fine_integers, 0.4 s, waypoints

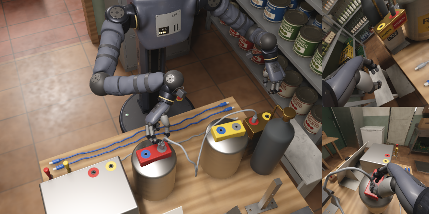R 663 -255 1099, 61 2 -79, 4 -100 0, 15, tips 15 32 124, 24 61 126, 6 62 125, -10 40 66, -21 39 60. L 507 341 958, 0 3 -100, -100 -1 0, 28, tips 15 -25 124, 24 -68 125, 6 -68 126, -10 -40 66, -22 -39 59. Base. Camera 1265 -515 2165, -56 23 -80, 38 93 1
66336,-25521,109885,-29625,-610,-10053,1506,1478,3157,12441,2374,6137,12569,583,6190,12543,-968,3988,6576,-2105,3875,5958,50694,34097,95796,-22228,21942,275,2788,1517,-2534,12421,2385,-6839,12548,622,-6805,12561,-956,-4017,6576,-2150,-3922,5922,0,0,0

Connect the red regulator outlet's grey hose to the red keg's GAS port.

66295,-25524,109895,-29621,-652,-10079,213,1486,3871,12444,2374,5548,12570,582,5410,12549,-983,4072,6520,-2077,3879,5970,50684,34102,95786,-22232,21946,273,2829,1526,-2559,12431,2385,-6857,12552,620,-6823,12568,-959,-4027,6655,-2101,-3992,5912,0,0,1
